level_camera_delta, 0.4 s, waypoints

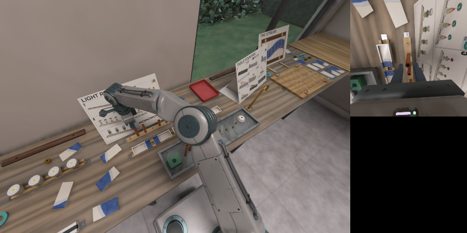R -235 578 363, 1 100 -1, -50 1 87, 29. Base. Head 60 54. Camera 717, 0 81 58, 100 0 0

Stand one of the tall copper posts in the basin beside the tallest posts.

R501538499501501500500 B500500500
